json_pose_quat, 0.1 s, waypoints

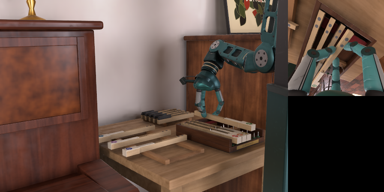R 338 158 88, 2 0 -100, 53 -85 1, 27, tips 0 -9 153, 25 14 152, -25 14 153. Base. Camera -845 481 371, 98 -7 -17, -8 -100 -2
{"arm": {"position": [0.338, 0.158, 0.088], "rotation": [0.003, 0.960, 0.278, 0.009], "gripper": 0.027, "thumb": [0.000, -0.009, 0.153], "index": [0.025, 0.014, 0.152], "middle": [-0.025, 0.014, 0.153]}, "base": [0.000, 0.000, 0.000]}

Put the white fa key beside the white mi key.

{"arm": {"position": [0.338, 0.158, 0.079], "rotation": [0.002, 0.960, 0.279, 0.008], "gripper": 0.013, "thumb": [0.000, 0.004, 0.145], "index": [0.017, 0.010, 0.150], "middle": [-0.017, 0.010, 0.150]}, "base": [0.001, 0.000, -0.001]}
